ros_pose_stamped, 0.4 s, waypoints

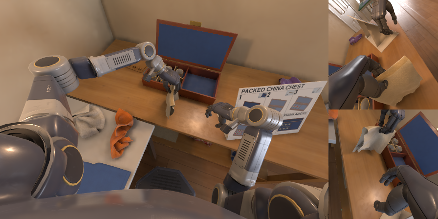R 405 -176 932, 0 0 -100, 82 58 0, 46, tips 14 16 124, 24 77 125, 7 77 125, -10 40 66, -21 39 60. L 523 44 957, 0 0 -100, 0 100 0, 0, tips 15 -44 122, 22 -59 125, 5 -58 124, -10 -43 56, -22 -41 51. Base. Head 9 59. Camera 101 11 1477, 51 8 -86, 16 -99 0
right_pose: {position: {x: 0.4047, y: -0.1757, z: 0.9324}, orientation: {x: -0.461, y: -0.887, z: -0.001, w: 0.001}}
right_gripper: {position: 0.0457}
right_thumb: {thumb_x: 0.0144, thumb_y: 0.0165, thumb_z: 0.1244}
right_index: {index_x: 0.0239, index_y: 0.0770, index_z: 0.1254}
right_middle: {middle_x: 0.0066, middle_y: 0.0774, middle_z: 0.1254}
right_ring: {ring_x: -0.0097, ring_y: 0.0401, ring_z: 0.0659}
right_little: {little_x: -0.0210, little_y: 0.0391, little_z: 0.0597}
left_pose: {position: {x: 0.5230, y: 0.0437, z: 0.9575}, orientation: {x: -0.002, y: -1.000, z: 0.001, w: 0.001}}
left_gripper: {position: 0.0000}
left_thumb: {thumb_x: 0.0154, thumb_y: -0.0441, thumb_z: 0.1216}
left_index: {index_x: 0.0223, index_y: -0.0588, index_z: 0.1247}
left_middle: {middle_x: 0.0054, middle_y: -0.0577, middle_z: 0.1240}
left_ring: {ring_x: -0.0103, ring_y: -0.0434, ring_z: 0.0558}
left_little: {little_x: -0.0220, little_y: -0.0414, little_z: 0.0510}
base: {forward: 0.0000, left: 0.0000, turn_left: 0.000}
head: {pan: 0.157, tilt: 1.024}

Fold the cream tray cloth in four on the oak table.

right_pose: {position: {x: 0.4048, y: -0.1758, z: 0.9324}, orientation: {x: -0.461, y: -0.887, z: -0.002, w: 0.001}}
right_gripper: {position: 0.0460}
right_thumb: {thumb_x: 0.0146, thumb_y: 0.0170, thumb_z: 0.1245}
right_index: {index_x: 0.0239, index_y: 0.0763, index_z: 0.1254}
right_middle: {middle_x: 0.0066, middle_y: 0.0775, middle_z: 0.1253}
right_ring: {ring_x: -0.0097, ring_y: 0.0400, ring_z: 0.0659}
right_little: {little_x: -0.0208, little_y: 0.0391, little_z: 0.0597}
left_pose: {position: {x: 0.5248, y: 0.0469, z: 0.9578}, orientation: {x: 0.007, y: -1.000, z: 0.000, w: -0.003}}
left_thumb: {thumb_x: 0.0184, thumb_y: -0.0662, thumb_z: 0.1106}
left_index: {index_x: 0.0208, index_y: -0.0457, index_z: 0.1196}
left_middle: {middle_x: 0.0051, middle_y: -0.0455, middle_z: 0.1179}
left_ring: {ring_x: -0.0106, ring_y: -0.0428, ring_z: 0.0562}
left_little: {little_x: -0.0216, little_y: -0.0414, little_z: 0.0510}
base: {forward: -0.0001, left: 0.0000, turn_left: 0.000}
